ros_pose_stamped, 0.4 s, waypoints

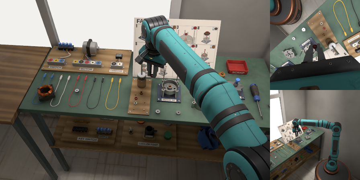R 442 440 186, 0 1 -100, 0 100 1, 14. Camera -212 151 882, 58 33 -75, 49 -87 -1
pose: {position: {x: 0.4420, y: 0.4401, z: 0.1856}, orientation: {x: -0.001, y: -1.000, z: -0.004, w: 0.000}}
gripper: {position: 0.0144}

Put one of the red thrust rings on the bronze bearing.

pose: {position: {x: 0.5109, y: 0.3984, z: 0.1556}, orientation: {x: 0.080, y: -0.997, z: 0.001, w: 0.000}}
gripper: {position: 0.0000}
